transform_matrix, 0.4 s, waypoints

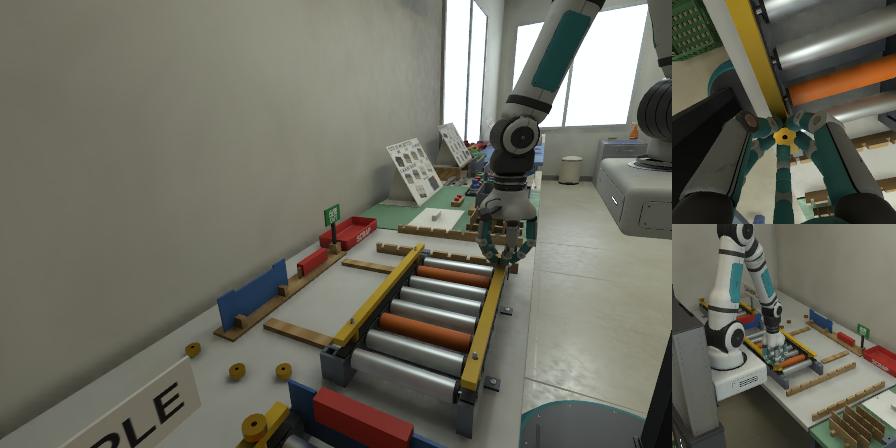R 336 133 104, 0 0 -100, 31 -95 0, 21, tips 0 -17 146, 18 -7 146, 12 15 146, -12 15 146, -17 -5 146. Base. Camera 294 873 421, 50 -81 -31, -86 -50 -8
matrix: 0.951 0.310 0.001 0.336 0.310 -0.951 -0.004 0.133 -0.001 0.004 -1.000 0.104; gripper: 0.021; thumb: 0.000 -0.017 0.146; index: 0.018 -0.007 0.146; middle: 0.012 0.015 0.146; ring: -0.012 0.015 0.146; little: -0.017 -0.005 0.146
base: 0.000 0.000 0.000

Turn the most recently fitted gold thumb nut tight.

matrix: 0.844 -0.537 0.001 0.336 -0.537 -0.844 -0.003 0.133 0.002 0.002 -1.000 0.104; gripper: 0.007; thumb: 0.000 -0.005 0.139; index: 0.002 0.002 0.135; middle: -0.001 0.001 0.135; ring: 0.001 0.004 0.137; little: 0.000 -0.001 0.136
